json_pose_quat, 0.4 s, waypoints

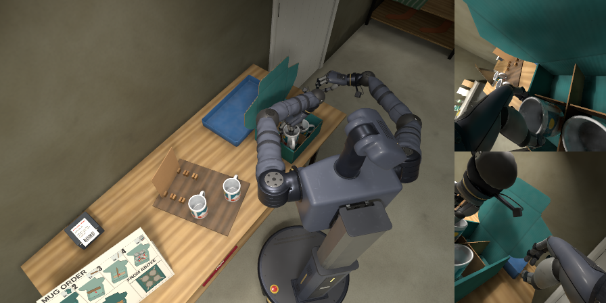R 683 -191 215, 26 51 -82, 36 74 57, 17, tips 15 31 125, 24 63 125, 6 63 125, -10 40 66, -21 39 60. L 510 3 142, -19 0 -98, 1 -100 0, 74, tips 15 -1 125, 24 -91 125, 6 -91 126, -10 -42 56, -22 -42 51. Base. Camera -395 408 1451, 54 -5 -84, -17 -98 -6
{"right": {"position": [0.683, -0.191, 0.215], "rotation": [0.070, 0.214, 0.929, 0.292], "gripper": 0.017, "thumb": [0.015, 0.031, 0.125], "index": [0.024, 0.063, 0.125], "middle": [0.006, 0.063, 0.125], "ring": [-0.010, 0.040, 0.066], "little": [-0.021, 0.039, 0.060]}, "left": {"position": [0.510, 0.003, 0.142], "rotation": [0.001, 0.995, 0.003, -0.097], "gripper": 0.074, "thumb": [0.015, -0.001, 0.125], "index": [0.024, -0.091, 0.125], "middle": [0.006, -0.091, 0.126], "ring": [-0.010, -0.042, 0.056], "little": [-0.022, -0.042, 0.051]}, "base": [0.000, 0.000, 0.000]}

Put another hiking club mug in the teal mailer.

{"right": {"position": [0.683, -0.192, 0.215], "thumb": [0.015, 0.030, 0.125], "ring": [-0.010, 0.040, 0.065], "little": [-0.021, 0.040, 0.060]}, "left": {"position": [0.510, 0.002, 0.098], "rotation": [0.001, 0.995, 0.003, -0.095], "gripper": 0.060, "thumb": [0.016, -0.025, 0.125], "index": [0.023, -0.079, 0.125], "middle": [0.006, -0.081, 0.124], "ring": [-0.011, -0.042, 0.056], "little": [-0.022, -0.042, 0.050]}}
